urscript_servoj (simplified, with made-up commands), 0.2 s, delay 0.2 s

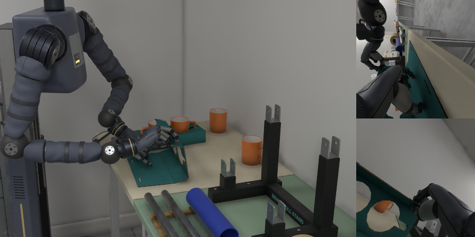R joints -21 7 -7 109 -35 18 39, 475 -126 986, 85 31 -43, 40 15 90, 0, tips 15 44 123, 22 56 124, 7 56 125, -10 43 56, -22 42 51. L joints 26 30 -94 114 -34 -64 24, 360 6 862, 69 22 -69, -34 94 -5, 45, tips 8 -7 123, 15 -89 124, 6 -43 74, -10 -40 66, -22 -39 60. Torso joints 824. Base. Camera 645 -1746 1622, -9 94 -32, 100 10 0
right: servoj([-0.3680, 0.1227, -0.1207, 1.9004, -0.6051, 0.3181, 0.6877])
right: rq_move(255)
right: set_thumb([0.015, 0.044, 0.123])
right: set_index([0.022, 0.056, 0.124])
right: set_middle([0.007, 0.056, 0.125])
right: set_ring([-0.010, 0.043, 0.056])
right: set_little([-0.022, 0.042, 0.051])
left: servoj([0.4567, 0.5169, -1.6456, 1.9857, -0.5898, -1.1164, 0.4193])
left: rq_move(136)
left: set_thumb([0.008, -0.007, 0.123])
left: set_index([0.015, -0.089, 0.124])
left: set_middle([0.006, -0.043, 0.074])
left: set_ring([-0.010, -0.040, 0.066])
left: set_little([-0.022, -0.039, 0.060])
set_torso([0.824])
set_base([0.000, 0.000, 0.0000])

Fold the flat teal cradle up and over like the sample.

right: servoj([-0.2550, 0.1108, -0.1560, 1.8339, -0.6059, 0.2765, 0.6916])
right: set_thumb([0.019, 0.067, 0.110])
right: set_index([0.021, 0.045, 0.120])
right: set_middle([0.005, 0.042, 0.118])
right: set_little([-0.021, 0.041, 0.051])
left: servoj([0.4641, 0.5079, -1.6506, 1.9593, -0.5388, -1.1194, 0.3956])
left: rq_move(176)
left: set_thumb([0.012, -0.009, 0.123])
left: set_index([0.024, -0.085, 0.125])
left: set_little([-0.021, -0.039, 0.060])
set_torso([0.823])
set_base([0.000, 0.000, 0.0002])
